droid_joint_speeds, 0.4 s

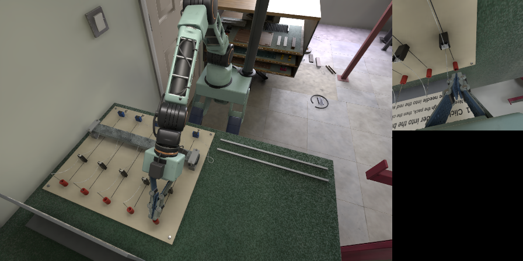R joints 5 35 11 84 -21 21 18, 768 23 73, 65 0 -76, 0 100 0, 0. Torso joints 236. Base. Camera 873 201 644, -58 -23 -78, -35 94 -2

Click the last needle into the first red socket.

[-0.02, 0.04, -0.04, 0.03, -0.02, -0.08, 0.03, 1.00, 0.000, 0.000, 0.000, 0.000]
